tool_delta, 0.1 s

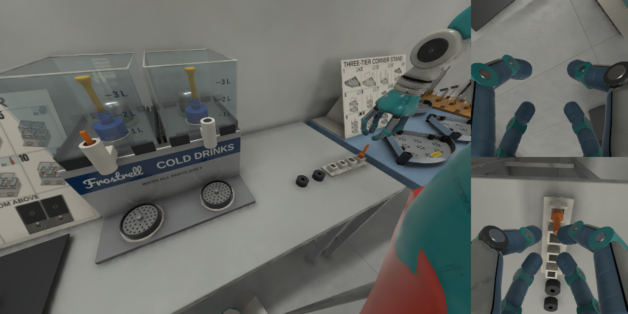R 422 252 413, -3 100 6, -34 5 -94, 23, tips 0 -18 123, 18 0 123, 0 18 123, -19 0 123. L -458 163 -195, -1 100 1, 79 0 62, 45, tips 0 30 123, 29 0 123, 0 -29 123, -29 0 123. Base. Head -38 40. Camera 1106, 0 64 77, 100 0 0

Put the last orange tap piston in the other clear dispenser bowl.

R505498509500500500501t500499499i500500500m500500500r500500500 L500500500500500500501i501500500m500499500r499500500 B500500500
